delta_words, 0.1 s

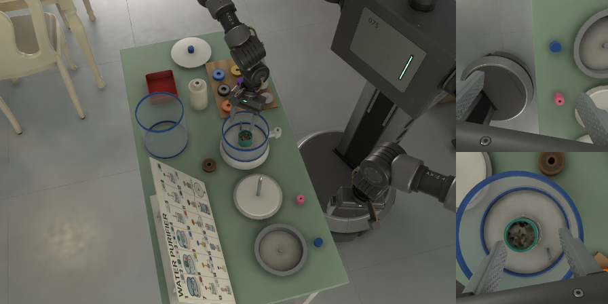R 48 1217 796, -16 94 -31, -89 0 46, 63. L 349 1137 442, 0 100 0, -100 0 5, 110. Camera 2077, 0 87 49, 100 0 0

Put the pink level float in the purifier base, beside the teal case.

R left 29 up 30 away 42 cw 4 tipright 1 close 9 L up 1 away 1 tipaway 0
